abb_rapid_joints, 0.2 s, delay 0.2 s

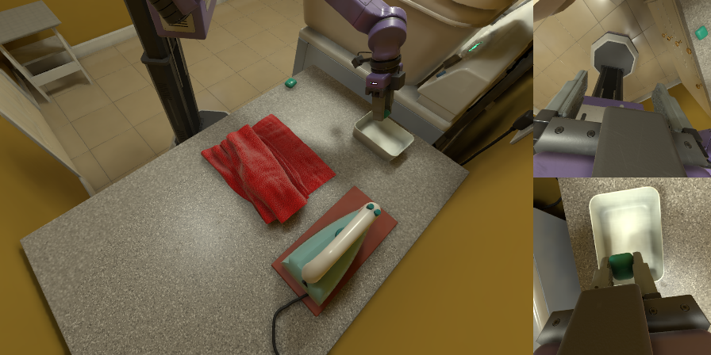R joints 120 -3 -39 60 43 -55 29, 680 -472 85, 31 -30 -90, -68 -73 1, 31. L joints 140 13 85 87 96 122 -147, 357 -28 310, 0 0 -100, 0 -100 0, 94. Torso joints 720. Camera 351 -990 586, 2 49 -87, 100 5 5
T_ROB_R: MoveAbsJ [120.5,-3.0,-38.5,59.5,43.4,-54.8,28.8], vmax, fine, tool0;
T_ROB_R: g_MoveTo 31.1;
T_ROB_L: MoveAbsJ [140.0,13.2,84.8,87.2,96.2,122.4,-146.6], vmax, fine, tool0;
T_ROB_L: g_MoveTo 94.0;
Set_torso [720.4];

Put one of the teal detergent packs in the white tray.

T_ROB_R: MoveAbsJ [107.0,6.4,-39.4,39.9,42.7,-56.3,34.8], vmax, fine, tool0;
T_ROB_R: g_MoveTo 28.5;
T_ROB_L: MoveAbsJ [140.1,13.4,84.9,87.5,96.2,122.4,-146.5], vmax, fine, tool0;
